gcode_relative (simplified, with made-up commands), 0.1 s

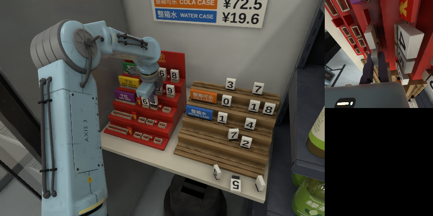R 620 166 142, 0 -1 -100, 100 0 0, 11. Base. Camera 78 -176 678, 63 36 -69, 41 -91 -11

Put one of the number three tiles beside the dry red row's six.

G91 G1 X0.1 Y-0.1 Z-3.5 A0.0 B0.0 C0.0 S7.0
